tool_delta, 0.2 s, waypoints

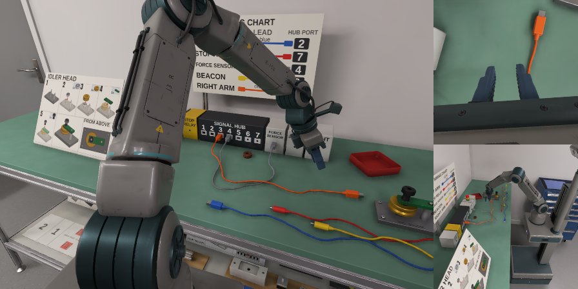R 288 391 635, 43 90 1, 0 1 -100, 29. Base. Camera 468, -1 46 89, 100 2 0

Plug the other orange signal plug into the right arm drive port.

R537533518492500517500 B500500500
